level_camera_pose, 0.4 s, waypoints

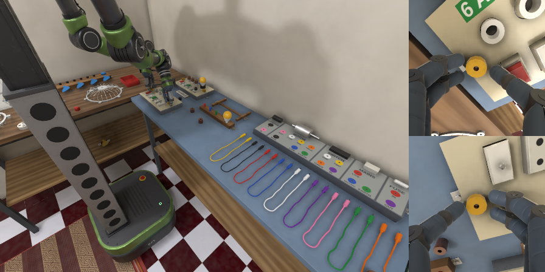R -204 555 954, -2 100 3, -47 -4 88, 28, tips 0 -23 145, 12 22 146, -12 23 146. L -355 556 1135, 0 100 4, -2 4 -100, 29, tips 0 24 146, 12 -23 147, -12 -22 147. Base. Camera 1413, 0 65 76, 100 0 0
R449639488498600503453496588028t500500500i500500500m500500500 L411639534500600504498504400029t500500500i500500500m500500500 B500500500

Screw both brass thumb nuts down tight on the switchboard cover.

R449639488497600500400497503028 L412639534498600501585503448029t500499500
